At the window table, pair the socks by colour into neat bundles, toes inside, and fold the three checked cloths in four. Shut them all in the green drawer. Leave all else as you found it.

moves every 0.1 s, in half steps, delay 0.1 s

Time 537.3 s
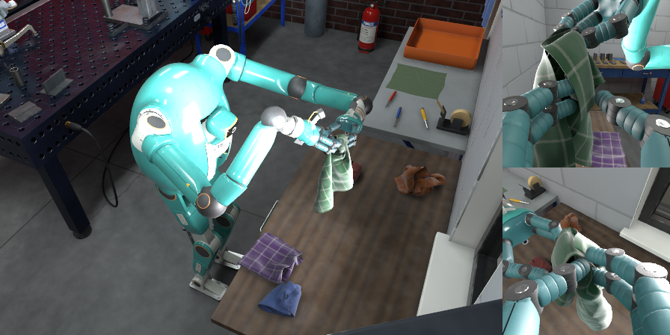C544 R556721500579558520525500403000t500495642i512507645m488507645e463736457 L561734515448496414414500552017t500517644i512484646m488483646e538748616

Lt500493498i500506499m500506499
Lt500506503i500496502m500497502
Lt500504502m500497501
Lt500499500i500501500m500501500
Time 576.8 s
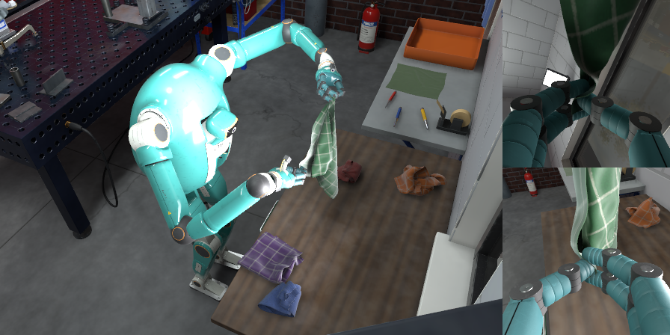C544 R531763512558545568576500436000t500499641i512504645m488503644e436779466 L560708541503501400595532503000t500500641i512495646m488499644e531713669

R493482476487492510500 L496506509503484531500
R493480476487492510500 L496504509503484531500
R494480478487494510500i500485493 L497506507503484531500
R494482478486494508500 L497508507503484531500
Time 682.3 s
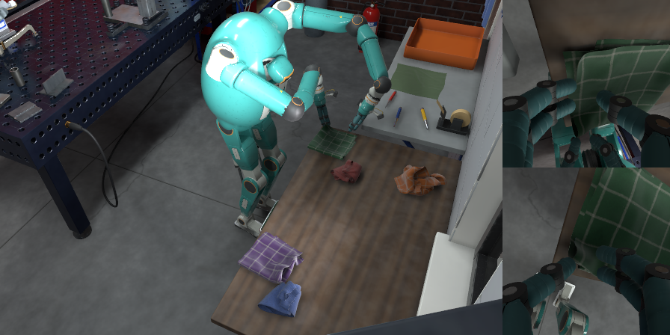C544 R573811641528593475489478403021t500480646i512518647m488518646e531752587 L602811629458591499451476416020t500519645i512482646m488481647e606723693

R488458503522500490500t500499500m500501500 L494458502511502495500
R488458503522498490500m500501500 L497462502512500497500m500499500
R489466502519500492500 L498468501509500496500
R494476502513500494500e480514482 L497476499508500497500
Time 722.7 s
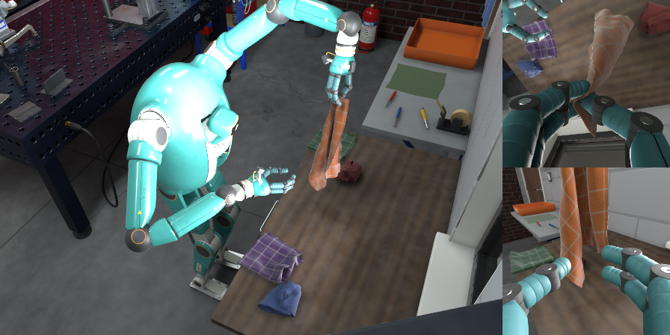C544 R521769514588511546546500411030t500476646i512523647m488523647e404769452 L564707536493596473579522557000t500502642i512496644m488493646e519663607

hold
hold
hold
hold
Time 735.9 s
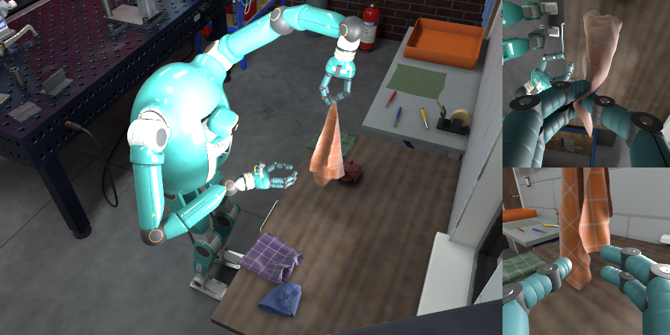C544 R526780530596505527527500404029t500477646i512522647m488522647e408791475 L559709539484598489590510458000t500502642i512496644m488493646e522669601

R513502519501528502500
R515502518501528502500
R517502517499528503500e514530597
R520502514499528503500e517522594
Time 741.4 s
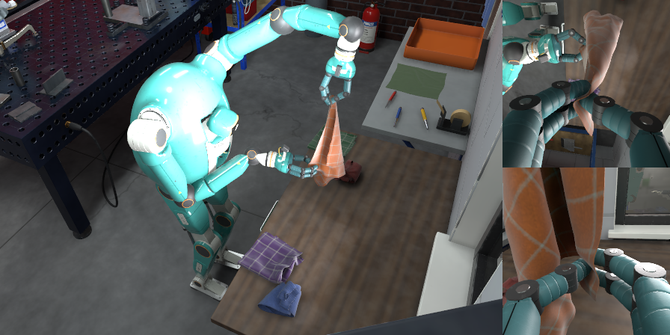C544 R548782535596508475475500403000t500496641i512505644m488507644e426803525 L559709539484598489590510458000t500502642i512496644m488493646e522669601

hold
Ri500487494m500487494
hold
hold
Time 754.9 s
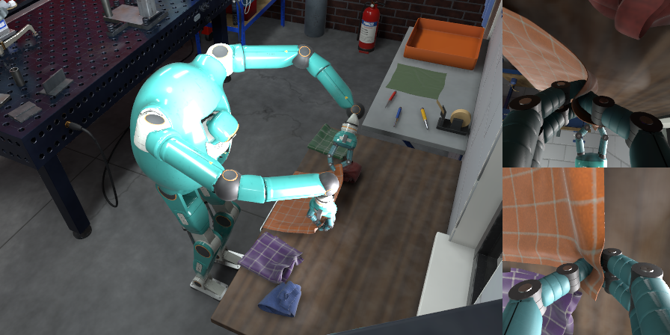C544 R548801484499599512591506458000t500498642i512505645m488506645e475731469 L573801552467571438591506459000t500501642i512496645m488494646e543723634

R529508486498500496500e520506528 L527504487497500495500
R529512486498500496500e521506530 L527510487498500496500
R530508488497500495500e522504536 L529506486498500496500
R530508488e523506544 L527506487498500496500
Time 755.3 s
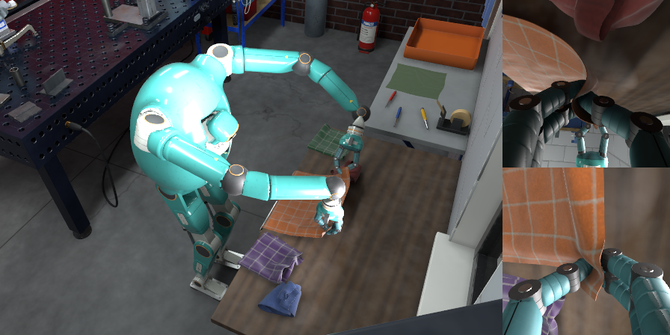C544 R555803481501599511591503458000t500498642i512505645m488506645e480732475 L579802549468571437591503458000t500501642i512496645m488494646e543728627

R527508487498500496500e527506551 L524504486498500496500
R522510490498500496500 L520508490498498496500
R516500492 L514500493
R505502497 L505502497
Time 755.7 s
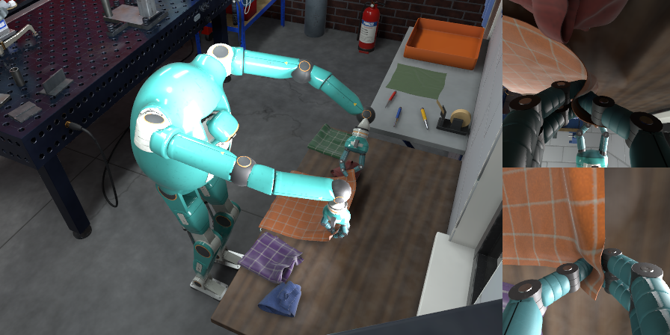C544 R560805478504599510591500458000t500498642i512505645m488506645e485733486 L584803547471571436591500459000t500501642i512496645m488494646e542732620

hold
hold
hold
hold
L500500500500502500500
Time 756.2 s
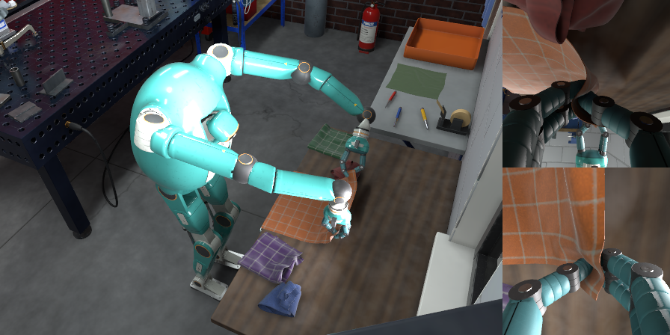C544 R561805478504599510591500458000t500498642i512505645m488506645e486733488 L584803547471571436591500459000t500501642i512496645m488494646e542733619

hold
hold
hold
R496492502499500498500 L496496502499500498500
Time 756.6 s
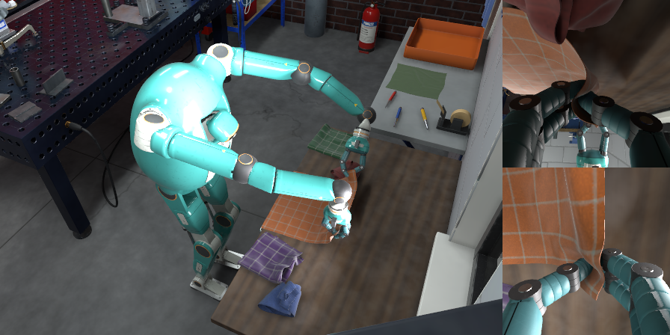C544 R561805478504599510591500458000t500498642i512505645m488506645e486733488 L584803547470571436591500458000t500501642i512496645m488494646e542733619

R491484504498500496500 L491488504498500496500
R481476507497500495500 L486478509497500495500
R477470511497500493500 L481474511497500495500
R475464512497500493500 L478470510497500493500
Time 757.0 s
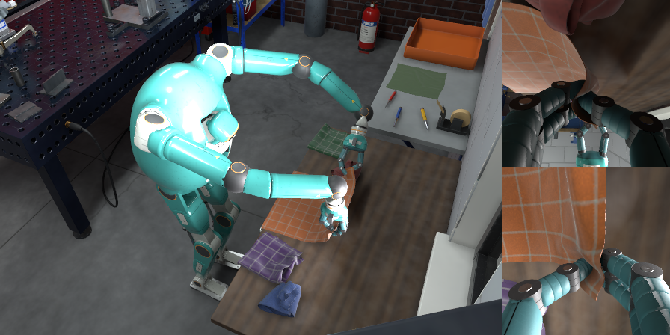C544 R558801479507599508591497458000t500498642i512505645m488506645e481732478 L582800548473571435591497458000t500501642i512496645m488494646e543729624

R475466512497500493500 L477472511497500493500
R469472515497500493500 L476480514496500491500t500485491
R462478518496500491500e457476452 L474486515495500489500
R457482521496500487500 L468492517494500487500
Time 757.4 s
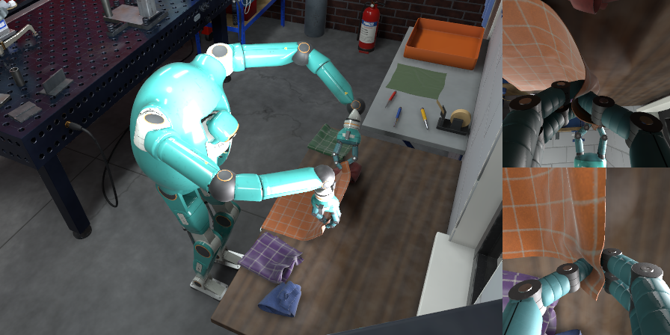C544 R552794482514599504590489459000t500498642i512505645m488506645e473727465 L577795550477571433590490459000t500501642i512496645m488494646e543721635

R452484521494500487500 L467494518494500487500
R450488524494500487500 L466496516492500488500
R451488523494500487500 L464496517492500488500
R451488523494500487500 L465496519494500487500e489480541
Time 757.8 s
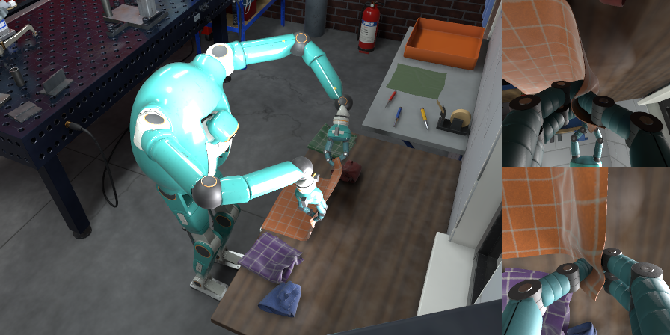C544 R542791487524597500589478459000t500498642i512505645m488506645e462723455 L570794554484569429589479460000t500501642i512496645m488494646e541717646

R451488523496500487500 L467498518493502486500e489482537
R453498523494500487500 L467506518493502486500e487494537
R457510521493500486500 L468514517493500486500
R457522521492500484500 L470518517492500484500
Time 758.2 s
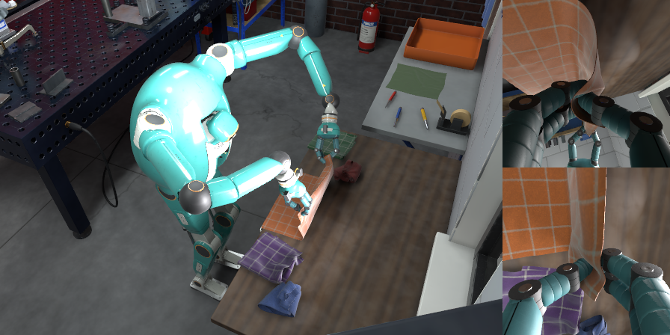C544 R532789492534594495586467460000t500498642i512505645m488506645e454721450 L562794557491567426586467460000t500501641i512496645m488493646e538714655

R454528520492500484500 L468522517491500482500
R456528519491500482500e477518489 L468522517491500482500
R457528521491500482500m500485493 L468524517491500482500
R457528521492500484500 L468524517491500482500
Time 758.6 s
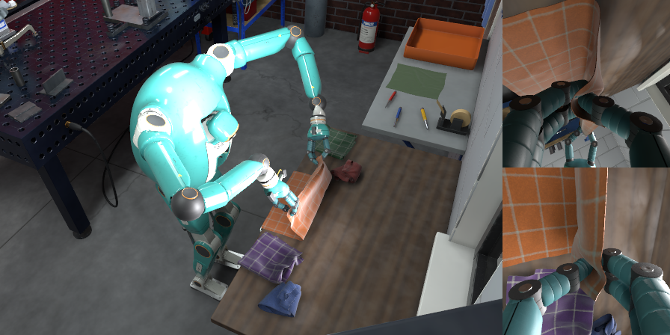C544 R522795496547588490580453463000t500498642i512505645m488506645e448725447 L555799561500563422580454463000t500501641i512496645m488493646e535717662

R459526520492500484500 L470524517492500484500
R466528516493500486500 L476522514493500486500
R475528512494500487500 L482522509492500488500
R478528510494500487500 L486522507492500488500
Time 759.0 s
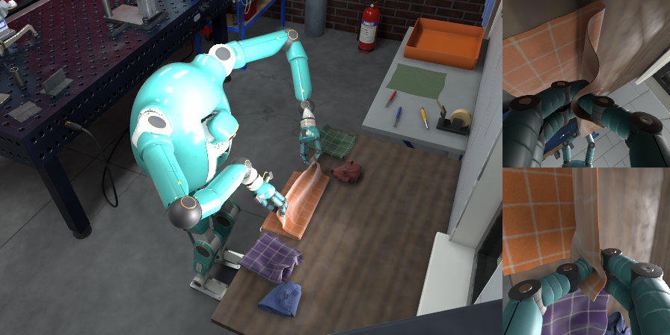C544 R514801499556581485574442465000t500498642i512505645m488506645e445733446 L550803564507558419574442465000t500501641i512496645m488493646e532724669

R478528510495500489500 L486524507495500489500
R480526510495500489500 L486522507495500489500
R479526508495500489500 L486522507495500489500
R478528510495500489500e492534506 L486524509495500489500
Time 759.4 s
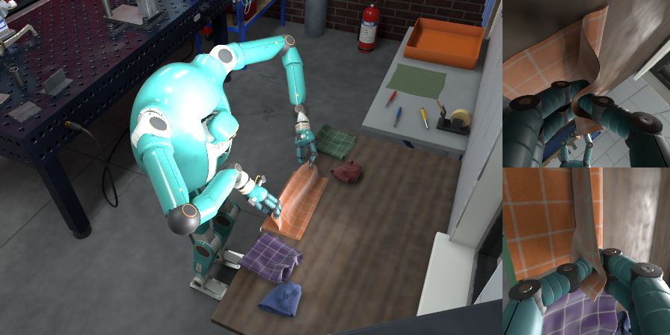C544 R510806502563576482569435468000t500497642i512505645m488506645e443741447 L547808565512554416569435468000t500501641i512496645m488493646e528732673

R480528510495500489500e493532508 L486522509494500487500
R484522508496500491500 L490518507495498489500
R489514505497500493500 L492512506
R492508502 L497506504498500496500
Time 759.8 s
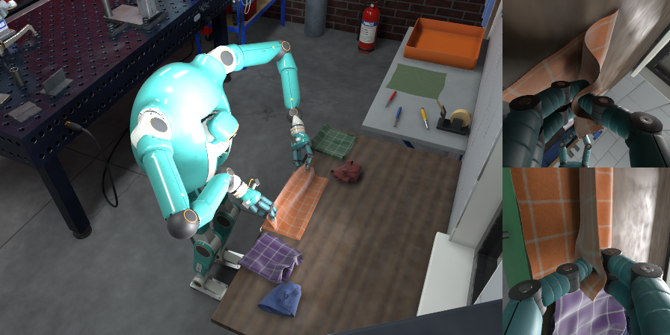C544 R506811503568570480564429470000t500497642i512505645m488506645e441748448 L544812567516550415564429470000t500501641i512496645m488493646e523741677

R497504499 L500502500499500498500
L500500500
hold
hold
hold
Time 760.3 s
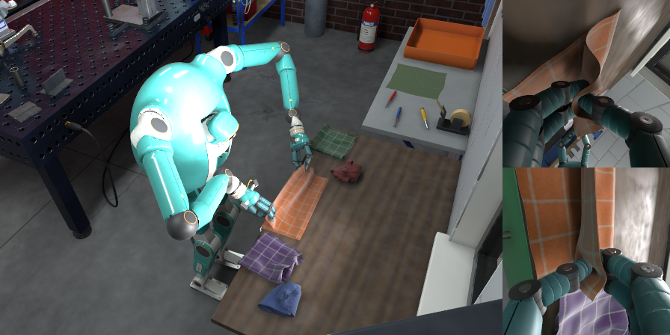C544 R505812504569569480563428471000t500497642i512505645m488506645e440750448 L544813567516549415563428471000t500501641i512496645m488493646e522742678

hold
R507494497501500502500 L505496497502500504500
R516488492503500505500 L511490495503500505500
R524480486504500509500 L518484491504500509500
R530474483504500513500 L522480491506500513500
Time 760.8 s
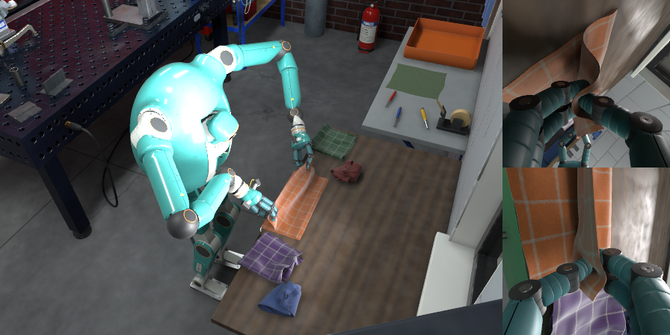C544 R508811503567572480565431470000t500497642i512505645m488506645e441748448 L545811566515551415565430470000t500501641i512496645m488493646e524740677

R532472484507500514500 L524476491507500514500
R532472484507500514500 L523478489507500514500
R532472484507500514500e516450497 L525476488507500514500
R532474484507498514500e517452498 L525478488507500514500
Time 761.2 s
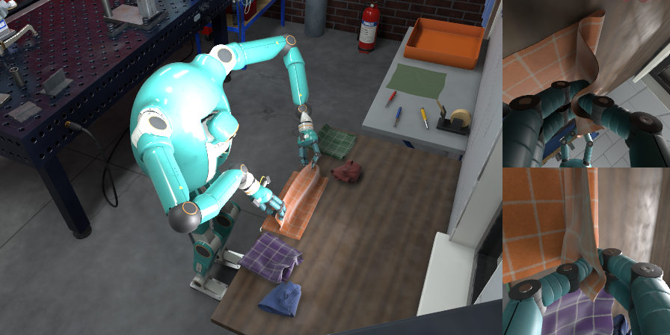C544 R515805499559579484572439466000t500498642i512505645m488506645e444739446 L550807564509556418572439467000t500501641i512496645m488493646e529731671

R534476484507500514500 L525480488507500514500
R534478484507500514500 L523484489509500514500
R536480483507500514500 L525486488509500514500
R535490481507500514500 L527494487507500514500
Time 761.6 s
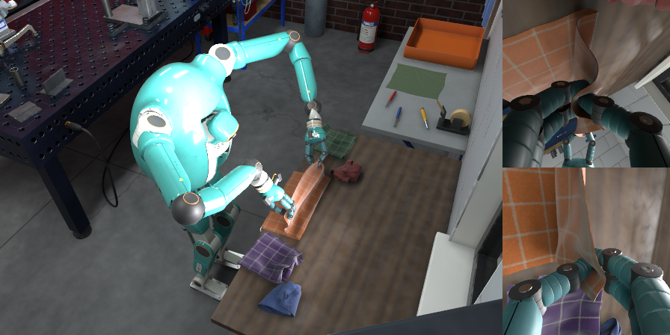C544 R522800496550586488578449464000t500498642i512505645m488506645e447730446 L556802561503561421578449464000t500501641i512496645m488493646e534724665

R536494483508500516500 L527498487507500514500
R537492484508500516500 L527496487508500516500
R536492483507500514500 L527496487508500516500
R536494483507500514500 L527498487508500516500
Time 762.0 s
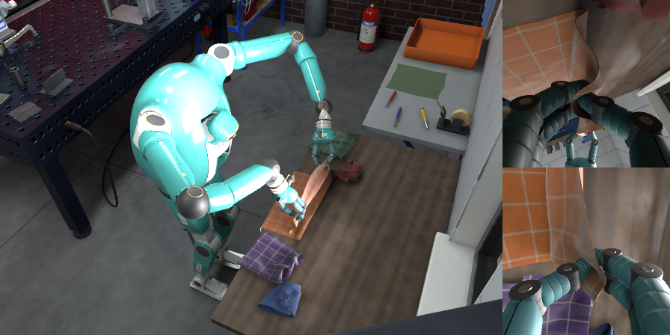C544 R530798492539592493584461461000t500498642i512505645m488506645e452726448 L562802559496565424584461462000t500501641i512495645m488494646e537721659

R538492482508500516500m500485493e528486517 L527498487509500514500
R536492483507500514500e529488519 L527496487509500514500
R529494486505500511500e523494516 L522496490506500513500
R518498491504500509500t500516491 L514500493504500509500
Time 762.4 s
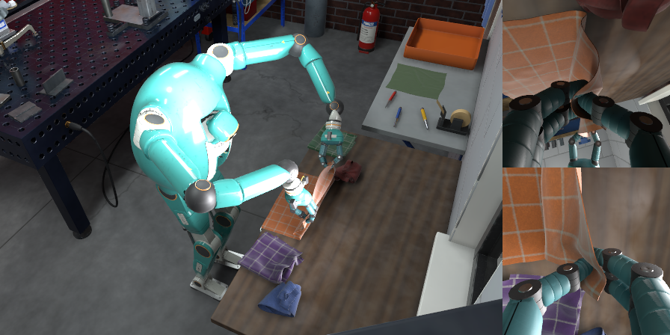C544 R537797489529596498587472459000t500498642i512505645m488506645e458723452 L567801556488568428588473460000t500501641i512495645m488494646e539720651

R511498495
hold
L501500502500500500500
hold
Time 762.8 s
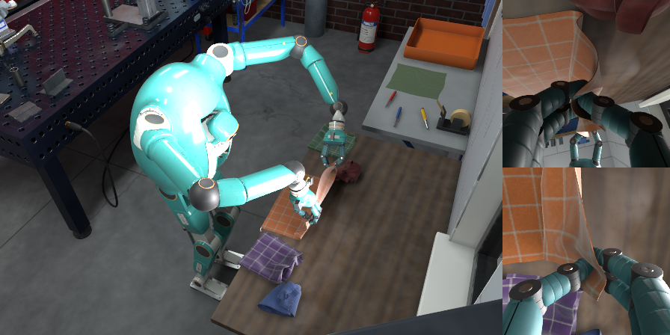C544 R539797488526596499588476459000t500498642i512505645m488506645e460723454 L569801555486569429588476460000t500501641i512495645m488494646e540721649

hold
hold
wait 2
R493502503499500498500 L495502503498500496500
R484506508497500495500 L487506506497500493500
